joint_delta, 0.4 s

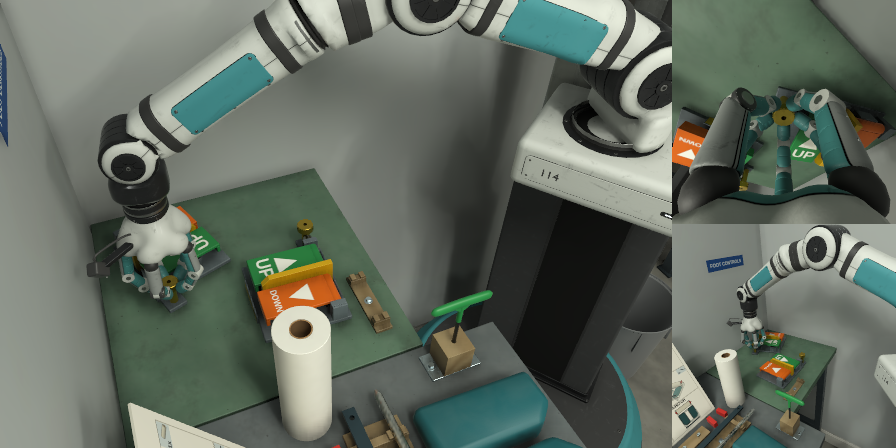R joints 45 60 62 0 58 99, 547 -489 56, 0 0 -100, -81 -59 0, 23, tips 0 -19 145, 18 -6 145, 11 16 145, -12 16 145, -19 -7 145. Torso joints 678. Base. Camera 918 60 754, -61 -40 -69, -54 84 0

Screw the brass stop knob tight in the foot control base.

R500498502499497588485t500508496i489505494m493492495r506491494l511504494 B500500500
